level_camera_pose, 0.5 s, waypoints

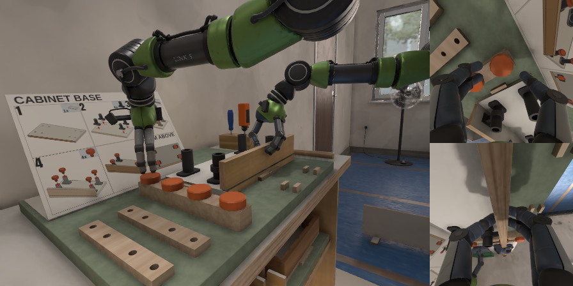R 136 152 679, -25 89 -39, 79 -5 -61, 12, tips 0 -15 144, 12 14 146, -12 14 146. L -170 145 567, 1 100 -4, -18 4 98, 63, tips 0 41 145, 12 -40 146, -12 -40 147. Base. Camera 1077, -1 18 98, 100 6 0
R534538420475589461579495439012t500500500i500500500m500500500 L458536392501600496482504598063t500500500i500500500m500500500 B500500500

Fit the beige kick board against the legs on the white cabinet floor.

R534539420475589461579495439000t500517492i500483492m500482492 L457537392501600496482504598062t500498500i500502500m500502500
